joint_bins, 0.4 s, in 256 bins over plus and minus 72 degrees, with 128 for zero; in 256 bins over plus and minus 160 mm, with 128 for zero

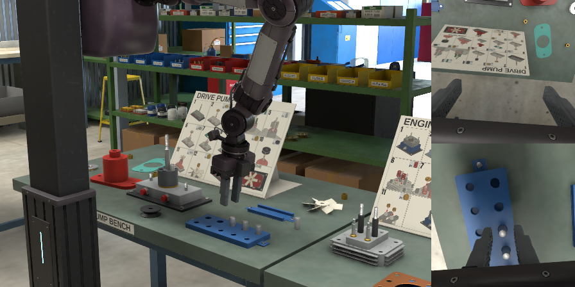R joints 47 82 -114 119 -25 -25 -158, 194 -298 81, 1 14 -99, 100 -7 0, 28. L joints 140 15 -124 87 -75 49 154, 504 89 550, 0 0 -100, 0 100 0, 110. Torso joints 922. Base. Camera -908 -1270 574, 71 66 -23, 68 -74 -1

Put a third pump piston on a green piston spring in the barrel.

126 130 127 124 132 132 124 66 128 128 128 128 128 128 128 255 128 128 128 128
